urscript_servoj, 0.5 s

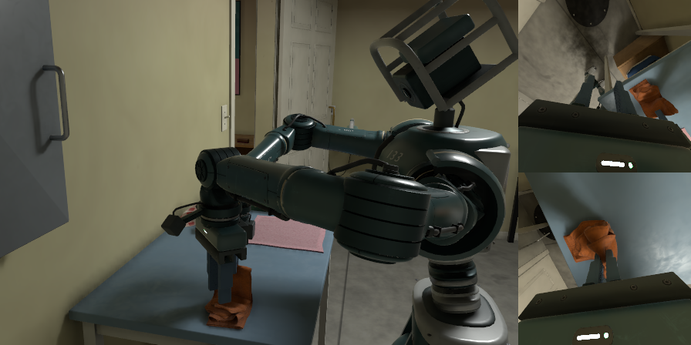R joints 98 3 -106 81 -80 74 -107, 456 56 94, 2 3 -100, 5 -100 -3, 7. L joints 128 67 -123 114 -77 87 -98, 401 322 189, 1 0 -100, 64 -77 1, 36. Torso joints 458. Base. Camera 189 956 561, 22 -94 -25, -97 -23 2
servoj([1.7127, 0.0576, -1.8538, 1.4164, -1.3987, 1.2916, -1.8736]) # right
rq_move(239) # right
servoj([2.2323, 1.1735, -2.1456, 1.9881, -1.3393, 1.5108, -1.7111]) # left
rq_move(172) # left
set_torso([0.458])
set_base([0.000, 0.000, 0.0000])

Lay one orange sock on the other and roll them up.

servoj([1.6016, -0.2891, -1.9171, 1.0100, -1.4150, 1.4020, -2.0503]) # right
rq_move(245) # right
set_base([0.000, 0.000, 0.0001])
